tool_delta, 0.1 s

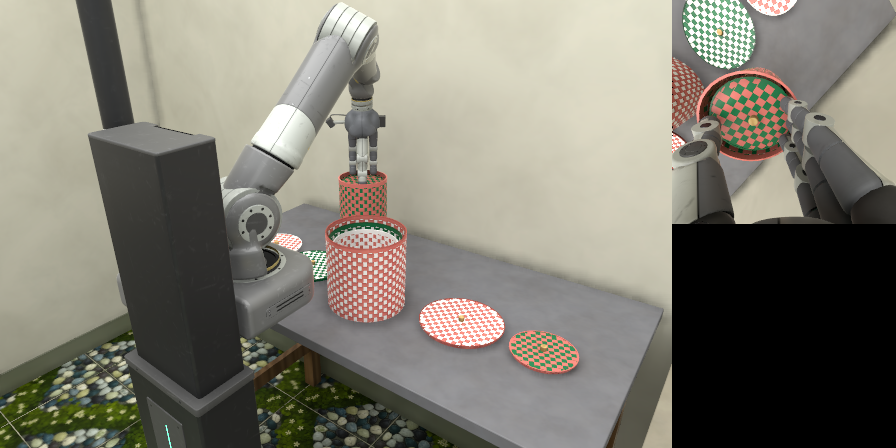R 67 457 1448, 1 99 12, 6 -12 99, 88, tips 0 -98 173, 30 3 187, 0 13 189, -30 3 187. Base. Camera 718, -1 41 91, 100 3 0

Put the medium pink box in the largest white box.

R499475453501500500524t500484490i498510502m500507501r502509502 B500500500
